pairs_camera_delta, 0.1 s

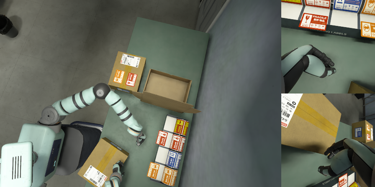R -110 457 1016, 41 38 83, -34 -78 53, 32, tips 12 17 104, 19 61 105, 4 61 105. L -15 336 1137, -36 76 54, -76 10 -64, 3, tips 13 -30 105, 18 -46 106, 3 -46 106. Base. Camera 1270, -1 -20 -98

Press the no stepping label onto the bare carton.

R: position x=+43 y=+9 z=+9 rotation rx=-12.1 ry=+6.0 rz=-10.4 grip=-1 thumb thumb_x=+1 thumb_y=+1 thumb_z=+1 index index_x=+0 index_y=+0 index_z=+0 middle middle_x=+0 middle_y=+0 middle_z=+0 | L: position x=+43 y=+11 z=-16 rotation rx=+0.0 ry=+13.4 rz=+0.8 grip=-3 thumb thumb_x=+0 thumb_y=-5 thumb_z=+0 index index_x=+0 index_y=+4 index_z=+0 middle middle_x=+0 middle_y=+4 middle_z=+0 | base forward=+0 left=+0 turn_left=+0.0
